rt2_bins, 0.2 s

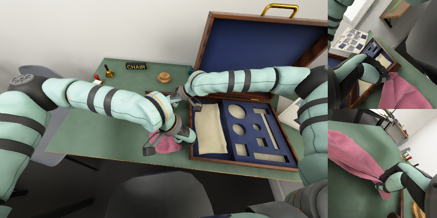R 471 -86 33, 0 0 -100, 22 98 0, 0, tips 15 33 105, 18 45 104, 4 43 103. L 291 -99 99, 0 0 -100, 22 97 0, 0, tips 14 -31 105, 17 -44 104, 3 -42 102. Base. Head -7 44. Camera 201 -12 487, 52 -9 -85, -12 -99 3

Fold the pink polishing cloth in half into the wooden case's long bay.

0 128 128 127 128 128 128 255 128 128 128 128 128 128 128 128 128 130 145 122 128 128 128 255 128 128 128 128 128 128 128 128 128 128 128 128 128 128
